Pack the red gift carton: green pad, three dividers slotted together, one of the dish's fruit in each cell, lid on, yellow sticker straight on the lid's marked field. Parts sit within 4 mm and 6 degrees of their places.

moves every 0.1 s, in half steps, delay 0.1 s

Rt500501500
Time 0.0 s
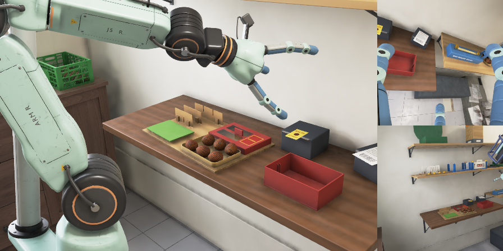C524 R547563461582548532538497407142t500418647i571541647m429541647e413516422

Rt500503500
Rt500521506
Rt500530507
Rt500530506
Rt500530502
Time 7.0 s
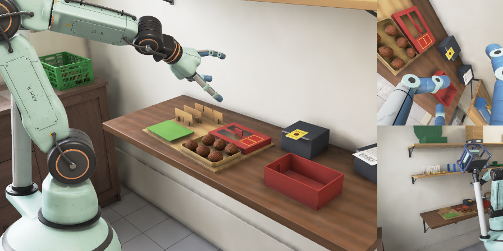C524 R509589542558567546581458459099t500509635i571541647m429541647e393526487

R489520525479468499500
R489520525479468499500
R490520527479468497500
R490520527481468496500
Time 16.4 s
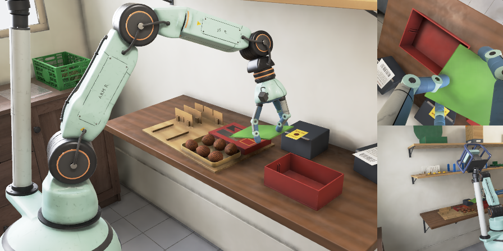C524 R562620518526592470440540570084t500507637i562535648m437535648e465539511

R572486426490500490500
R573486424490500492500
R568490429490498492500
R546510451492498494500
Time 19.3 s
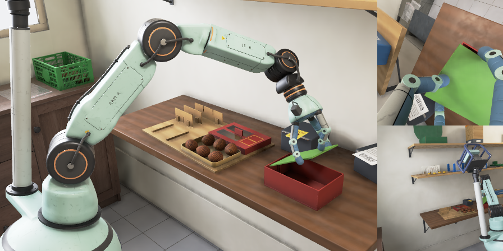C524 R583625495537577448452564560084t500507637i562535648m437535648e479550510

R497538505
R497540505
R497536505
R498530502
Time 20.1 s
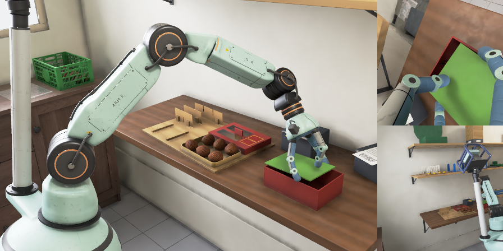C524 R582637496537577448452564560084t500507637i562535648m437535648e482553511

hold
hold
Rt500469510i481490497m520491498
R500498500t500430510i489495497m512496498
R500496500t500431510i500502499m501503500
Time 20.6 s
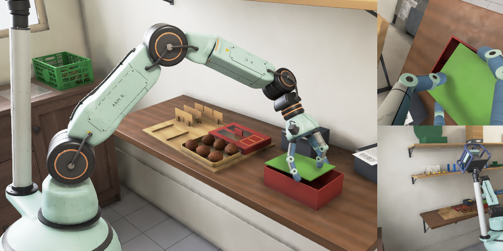C524 R582638496537577448452564560081t500493643i561532647m438532647e482553511

Rt500442501i506509502m494509502
R500496500t500470498i507510502m493510502
Rt500484498i507507501m494507501
Rt500490498i504503500m496502500
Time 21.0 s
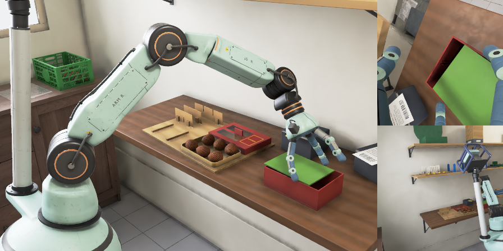C524 R582637496537577448452564560142t500422648i569541647m431542647e482553511

Rt500495499i502500500
Rt500498499m499498499
hold
hold
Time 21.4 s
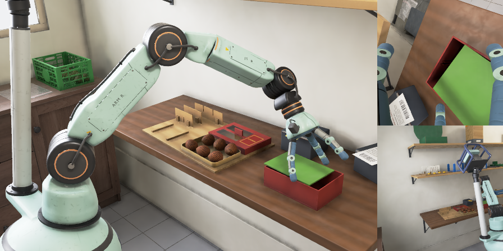C524 R582637496537577448452564560142t500418647i571541647m429541647e482553511

R502500498507500505500
R503502495514500509500
R505504493520502514500
R506504490524502517500
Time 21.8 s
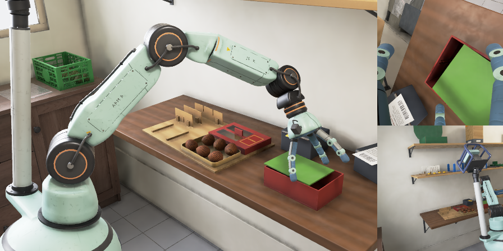C524 R582637496533582453449557564142t500418646i571541647m429541646e482553510

R508504490527500519500
R508504490527500519500
R506504492529500518500
R506506492529500518500
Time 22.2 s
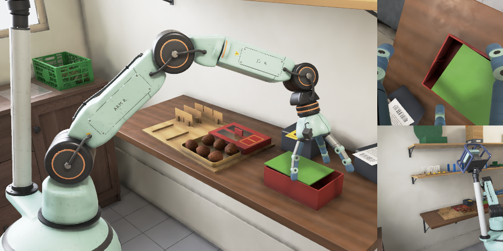C524 R584639494518595473442533575142t500418646i571541647m429541646e488557503

R506506490527500519500
R506506490527500519500
R506508490529500518500
R506510490524500517500
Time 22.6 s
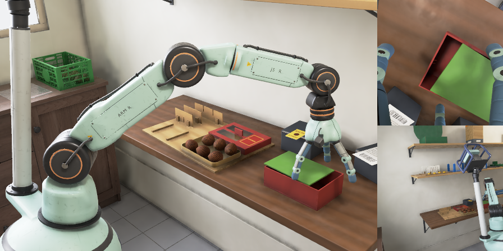C524 R584640493505600493439509579142t500418646i571541647m429541646e495566497

R505512495515500511500
R502514498
hold
hold
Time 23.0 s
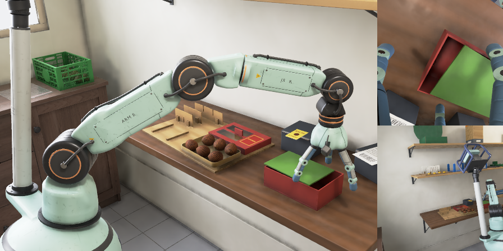C524 R585642493500600499439500579142t500418646i571541647m429541646e499570494

hold
R500506500
R498510500
R498508498
hold
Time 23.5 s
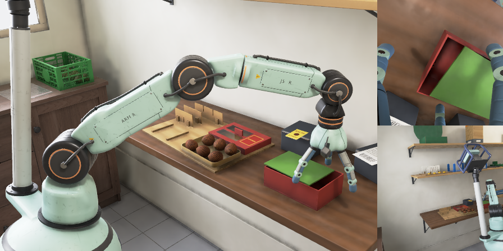C524 R584644492500600499439500579142t500418646i571541647m429541646e499570494

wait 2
Ri502501499m502500500
Ri500499500m504498502
Ri499500500m504498502
Ri499499500m504498501
Ri499500500m502499500
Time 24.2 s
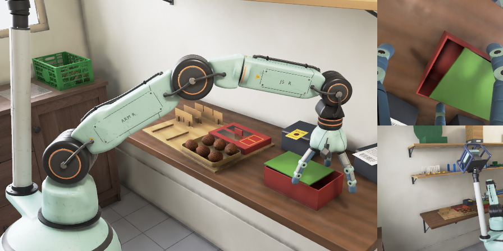C524 R584644492500600499439501579142t500418646i571541647m432540647e498570494

Ri499499500m501499500
Ri498499500m502498500
Ri498499501m503498501
Ri498499501
Ri497498501m504498501
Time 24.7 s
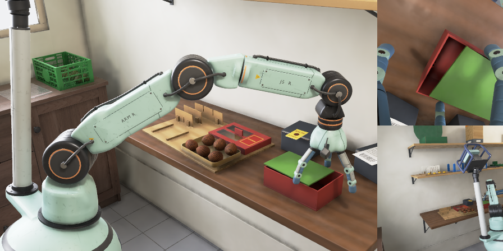C524 R584644492500600499439501579141t500418646i569540648m435537648e498570494

Ri499499500m505498501
Ri499499500
Ri498500500
hold
R500500500i496499501
R500498500i494498502
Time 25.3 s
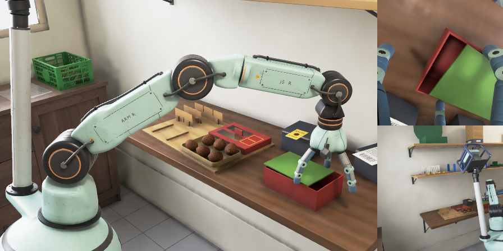C524 R584644492500600499439501579139t500418646i567539647m437536648e499570494

hold
Ri496499501
Ri498500500
Ri500501500
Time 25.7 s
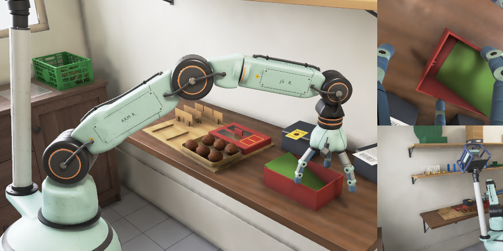C524 R584643492500600499439500579136t500418646i564538648m438536649e498570494

hold
hold
R500494502t500513500i494495498m506497498
R495488507t500514500
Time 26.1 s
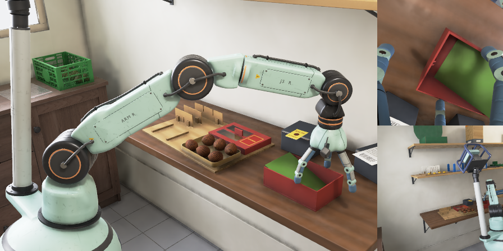C524 R585643492500600499439500579133t500420647i563538648m440535648e498570494

R476488530t500513500i494495498m506497498
R457494553502498500500t500509499i492495499m508495499
R449498563t500507500i490494500m510494500
R447500563t500506500i489494500m510494500
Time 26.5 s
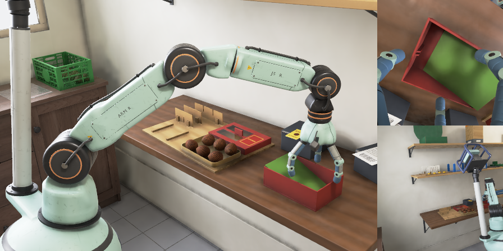C524 R577641502500600500438500579106t500436646i553531646m450529647e492561499

R445500566500498500500t500507500i489494500m510494500
R449500563t500508500i489494500m510494500
R460502550500498502500t500508500i489494500m510494500
R476506530t500509500i489494500m510494500
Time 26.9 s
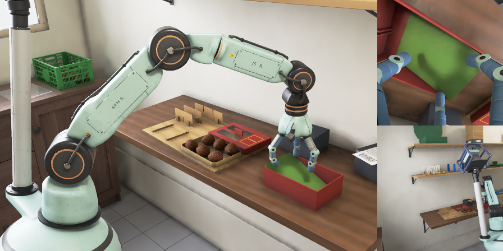C524 R566642514500600500437500578082t500445647i541524646m461523647e484553505

R491506512t500509500i490494500m510494500
Rt500510500i490494500m511494500
Rt500512500i490494500m511494500
Rt500512500i490494500m510494500
